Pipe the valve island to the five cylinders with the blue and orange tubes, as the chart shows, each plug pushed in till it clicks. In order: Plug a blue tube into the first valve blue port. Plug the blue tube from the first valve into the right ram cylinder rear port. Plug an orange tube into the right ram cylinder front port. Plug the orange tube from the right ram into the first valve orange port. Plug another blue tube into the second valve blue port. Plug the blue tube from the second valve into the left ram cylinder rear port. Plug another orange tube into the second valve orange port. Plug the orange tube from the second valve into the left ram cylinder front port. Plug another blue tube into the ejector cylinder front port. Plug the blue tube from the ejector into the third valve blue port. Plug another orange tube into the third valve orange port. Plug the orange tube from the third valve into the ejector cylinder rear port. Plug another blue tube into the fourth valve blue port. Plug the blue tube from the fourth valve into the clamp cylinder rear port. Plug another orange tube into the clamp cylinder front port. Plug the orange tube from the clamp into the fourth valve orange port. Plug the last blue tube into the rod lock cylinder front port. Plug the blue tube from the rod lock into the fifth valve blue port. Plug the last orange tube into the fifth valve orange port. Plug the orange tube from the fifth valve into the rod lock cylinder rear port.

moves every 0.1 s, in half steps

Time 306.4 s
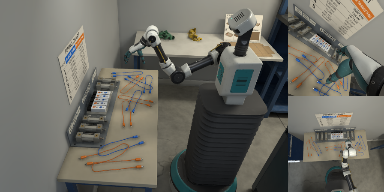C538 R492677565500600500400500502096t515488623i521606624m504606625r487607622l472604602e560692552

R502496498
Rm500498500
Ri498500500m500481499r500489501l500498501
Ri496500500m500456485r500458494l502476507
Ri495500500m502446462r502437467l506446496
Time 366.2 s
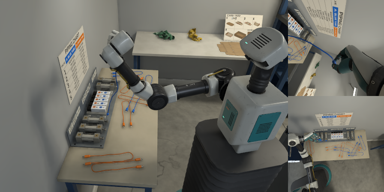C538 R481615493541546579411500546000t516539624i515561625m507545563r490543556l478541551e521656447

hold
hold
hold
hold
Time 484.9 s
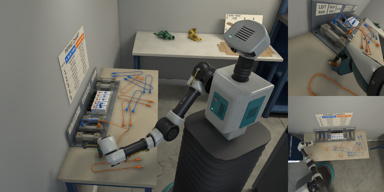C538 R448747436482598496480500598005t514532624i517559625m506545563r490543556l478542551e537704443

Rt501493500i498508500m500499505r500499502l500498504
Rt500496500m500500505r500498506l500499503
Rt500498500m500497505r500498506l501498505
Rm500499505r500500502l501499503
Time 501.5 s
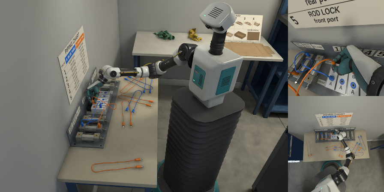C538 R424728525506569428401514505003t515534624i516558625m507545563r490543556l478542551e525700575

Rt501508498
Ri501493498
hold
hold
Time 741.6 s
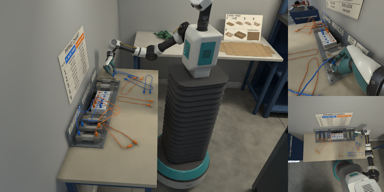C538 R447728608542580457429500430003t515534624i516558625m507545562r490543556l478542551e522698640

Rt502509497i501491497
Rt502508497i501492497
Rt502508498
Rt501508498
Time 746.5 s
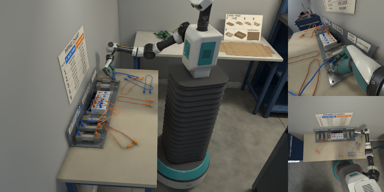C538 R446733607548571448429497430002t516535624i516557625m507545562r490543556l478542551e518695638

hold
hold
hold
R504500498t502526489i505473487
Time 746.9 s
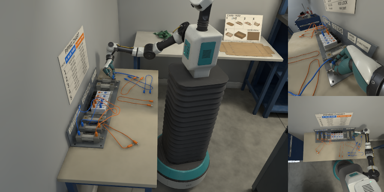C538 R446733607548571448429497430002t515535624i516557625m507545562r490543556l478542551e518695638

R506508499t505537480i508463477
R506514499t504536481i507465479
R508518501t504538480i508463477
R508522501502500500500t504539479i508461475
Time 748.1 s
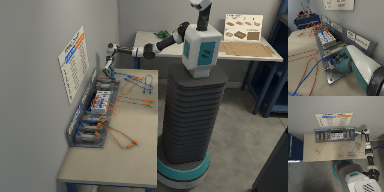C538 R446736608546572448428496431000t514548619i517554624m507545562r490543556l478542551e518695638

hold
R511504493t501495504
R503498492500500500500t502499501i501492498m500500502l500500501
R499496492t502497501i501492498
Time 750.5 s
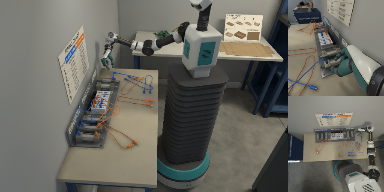C538 R443719620537586463435496424013t515527624i515566626m506543574r490541566l478539559e516689644

R532458537544472551500
R535472540542472556500
R537484542541472560500
R537496544537472560500
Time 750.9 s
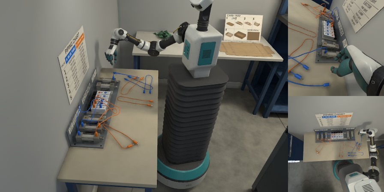C538 R448715630503600495452497413013t515527624i515566626m506543574r490541566l478539559e527696653

R537506544533470563500
R537516542529472563500
R534526538525474562500
R530536535521474558500
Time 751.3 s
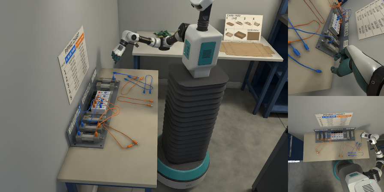C538 R453719639460591512470499405013t515527624i515566626m506543574r490541566l478539559e549694673

R525542529516476555500
R521554526512478555500
R515566523510478555500
R504570522507480547500
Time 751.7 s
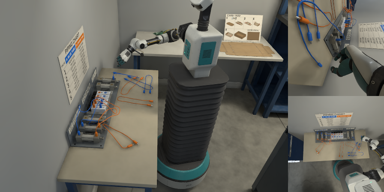C538 R455730645428569510486500401013t515527624i515567626m506543574r490541566l478539559e565683687

R496566517506488534500
R489552511502494518500
R486538504501498508500
R488522499
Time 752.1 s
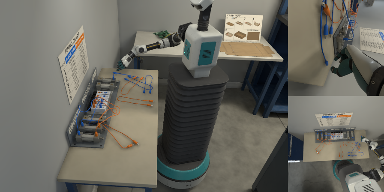C538 R453740647420560508490500400013t515527624i515566626m506543574r490541566l478539559e569691683

hold
hold
hold
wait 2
R500498496
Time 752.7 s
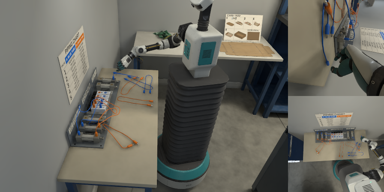C538 R453740647420560508490500400013t515527624i515567626m506543574r490541566l478539559e568693681

hold
R500498496
hold
hold
R490506497
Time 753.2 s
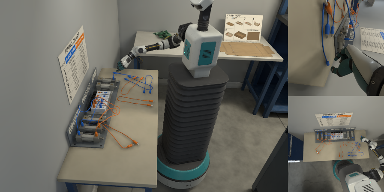C538 R452740647420560508490500400013t515527624i515566626m506543574r490541566l478539559e568693681

R479516496500504500500
R473524497
R477526496502504498500
R484524498
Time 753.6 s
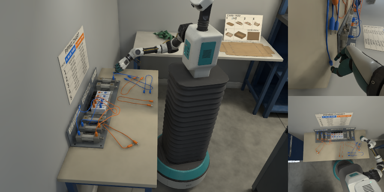C538 R447746647421560510488500401013t515527624i515567626m506543574r490541566l478539559e566700674

R492520497
R498514498
R502510498
R502506498
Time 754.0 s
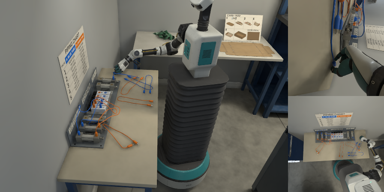C538 R447749647421560510488500401013t515527624i515566625m506543574r490541566l478539559e564703671

R502502498500500500500
hold
Ri500501500
hold
Rt501500500
R502496500
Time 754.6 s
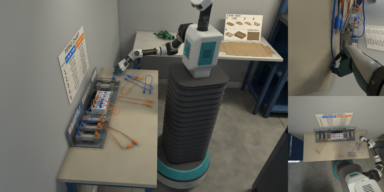C538 R447749646421560510488500401013t514527624i515566625m506543574r490541566l478539559e564703671

Rt501505500i500496500
R500494498
Rt500505500i500495500
Rt500505500i500495500
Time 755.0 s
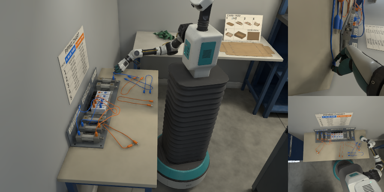C538 R447748647421560510488500401006t515532624i515562625m506543574r490541566l478539559e564703671

R502498498t500504500i501495500
Rt500505500i501495500
Rt501504499i501495499
Rt502513495i502487495m500500498r500500498l501501498
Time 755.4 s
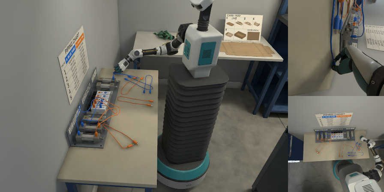C538 R447748646421560510488500401002t515534625i516559626m506543574r490541566l478539559e564703671

Rt503521491i504478490m500500497r500500497
Rt503523490i504477489m500500497r500500497l501501497
Rt503523491m500500497r500500497
Rm500500497r500500497l500500498
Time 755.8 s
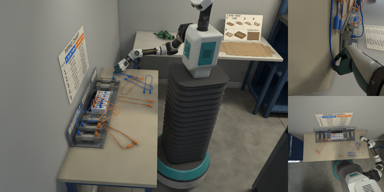C538 R447748646421560510488500401000t514536624i517558625m506543570r490541562l479540556e564703671

Rt505523491m500500497r500500497l500500498
Ri503478490m500500497r500500497l500500498
hold
Rt504518493i503483493m500500498l500500499
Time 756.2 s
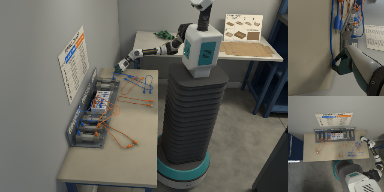C538 R447749647421560510488500401000t514535624i516558625m506543567r490541559l479540553e564703671

Rt501506498i501494498m500500501r500500501
Rt500499500i501501500l500500501
Rt500497500i500503500
Rt500497500i500504500
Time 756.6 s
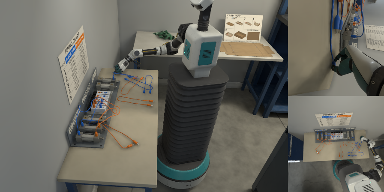C538 R447748647421560510488500401005t514532624i517559625m506543568r490540560l479540554e564703671

hold
hold
hold
hold
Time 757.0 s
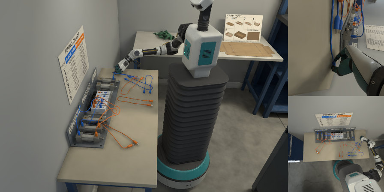C538 R447748647421560510488500401007t514531624i517561625m506543568r490541560l479540554e564703671

Ri500502501
Rt501504501i499498501m500500507r500500506l500499505
hold
Rt501505500i500495500
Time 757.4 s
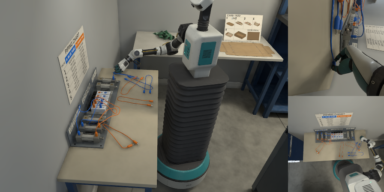C538 R447749647421560510488500401004t515533625i516560626m506543574r490540565l478539559e564703671

R500498498t500502499
Rt501510496i502489496m500500499r500500499
Rt502519493i503481492m500500497r500500497l501501498
Rt503526490i505476489
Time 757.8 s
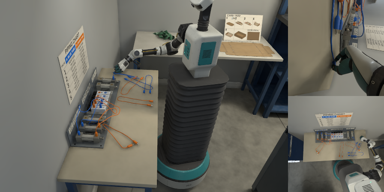C538 R447749647421560510488500401001t515535624i516558625m506544572r490541564l479539558e564703671

Rt502518494i503483493m500500497r500500497l501501497
Rt501511497i502490497m500500497r500500497
Rm500500497l500500498
Ri502489496m500500497r499500497l500500498
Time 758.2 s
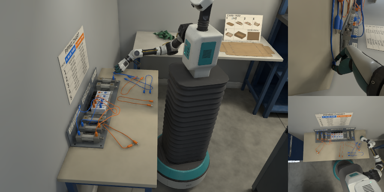C538 R447749647421560510488500401002t515535624i516558626m506544569r491540561l479540555e564703671

Rt502514495i502487495m500500497l500500498
R500492496t502513496m500500497r500501497l500501498
R500478496t502512496i502489496m500500497l500501498
R499452494m500500497r500501498l500501498
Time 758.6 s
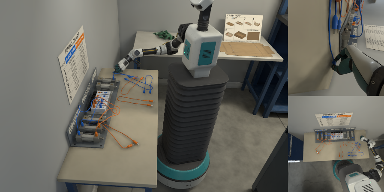C538 R447746646421560510488500401002t515535624i516559625m506544565r490541558l478541552e564703672

R499422492l500501498
R494400485t501511497m500501498r499501499
R491386477
R489384469
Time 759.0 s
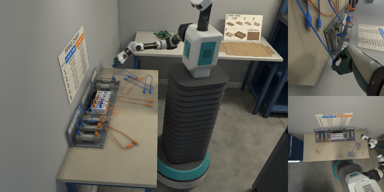C538 R446727643421560510488500401002t515535624i516558625m507545563r490542556l478542551e563695679

R488384465
R487386455500504500500
R490390443500510500500
R494408430500514500500
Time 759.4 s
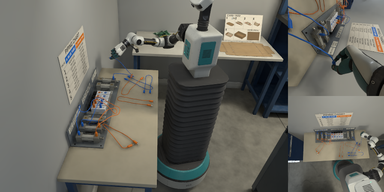C538 R443705634422561513484500401002t515535624i516558625m507545563r490542556l478542551e557693678

R497428418500518502500
R498444412500520500500t501513496i501488496r500501499
R500454411497522492500i502488496
R500460413496522486500t502515495i503485495
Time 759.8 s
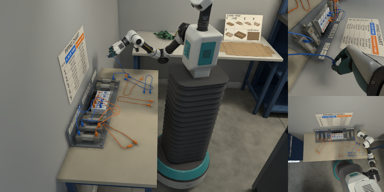C538 R443695618426563523470499405002t515535624i516559625m507545563r490543556l478542551e545711650

R503464415494524479500t502519493i503482493
R503466417491524471500t503521492i503480491
R502468423488524465500t503523491i503478490
R500472430486524463500t504524490i504477490
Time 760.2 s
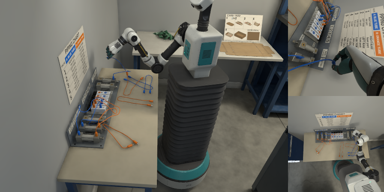C538 R444689603444578528455500411000t513536624i521557625m507545563r490543556l478542551e531711613

R499478434484522464500
R499484438482520466500t506520493i498480491
R500492442478520466500t507513496i500486495
R498500446478518466500t507511497i502489496
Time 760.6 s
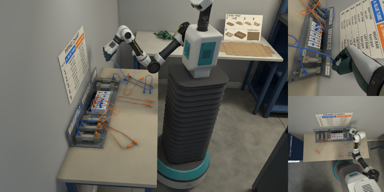C538 R444688591469592523443501418002t515535624i516558626m507545563r490543556l478542551e522701597

R496506448476518466500
R494510448476518466500t502512496
R495516452474518469500t500512496
R495520452472516469500
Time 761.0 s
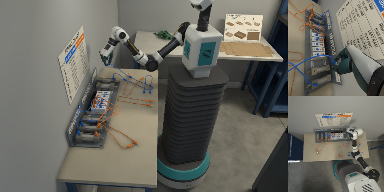C538 R443692581493599509434502425002t517535624i516558625m507545563r490543556l478542551e518696594

R495524454472516469500
R497526454470516469500
R497526454471518471500t500513496i502488496
R495528454469518473500t499511496i501489496
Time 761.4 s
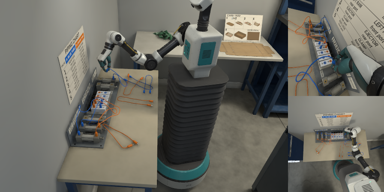C538 R443697571514598489426503433002t517535624i516559625m507545563r490543556l478542551e517694596

R494530450469516473500
R494536446469516473500t500513496i502488496
R489542441467516473500t501516495i502486495
R485550433467516475500t501513496i502488496
